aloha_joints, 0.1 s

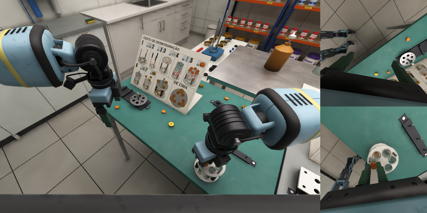R joints 102 42 -105 134 -101 80 -106, 301 -152 99, 0 0 -100, 33 -94 0, 19. L joints 114 39 -100 107 -83 84 -23, 445 165 195, 1 -1 -100, 100 -1 1, 110. Torso joints 497. Base. Head 0 47. Camera 121 0 561, 68 0 -73, 0 -100 0
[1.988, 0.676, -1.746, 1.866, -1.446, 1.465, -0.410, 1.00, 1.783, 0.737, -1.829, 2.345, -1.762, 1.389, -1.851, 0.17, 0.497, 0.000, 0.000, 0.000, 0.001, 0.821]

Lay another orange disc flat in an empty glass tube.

[1.988, 0.676, -1.746, 1.866, -1.446, 1.465, -0.410, 1.00, 1.771, 0.738, -1.838, 2.341, -1.779, 1.382, -1.853, 0.00, 0.497, 0.000, 0.000, 0.000, 0.001, 0.821]
